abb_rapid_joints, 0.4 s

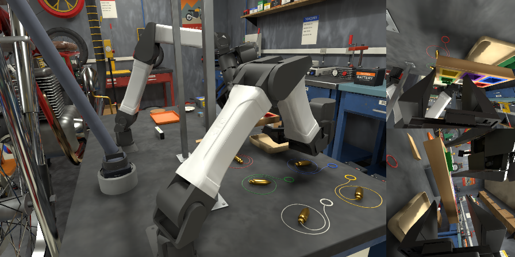R joints 13 48 100 -60 15 91, 479 -20 109, 3 100 1, 0 -1 100, 66. L joints 30 25 75 64 62 -59, 411 47 120, -2 -53 -85, 100 -4 0, 60. Camera -23 -605 347, 36 87 -33, 91 -40 -6
T_ROB_R: MoveAbsJ [13.3,48.1,99.8,-59.6,14.8,91.5], vmax, fine, tool0;
T_ROB_R: g_MoveTo 66.3;
T_ROB_L: MoveAbsJ [29.6,25.5,74.6,63.9,62.1,-58.7], vmax, fine, tool0;
T_ROB_L: g_MoveTo 60.0;

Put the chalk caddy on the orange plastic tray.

T_ROB_R: MoveAbsJ [9.7,47.4,102.4,-61.1,11.2,91.7], vmax, fine, tool0;
T_ROB_L: MoveAbsJ [27.3,22.8,78.8,62.9,62.0,-59.3], vmax, fine, tool0;
T_ROB_L: g_MoveTo 50.0;
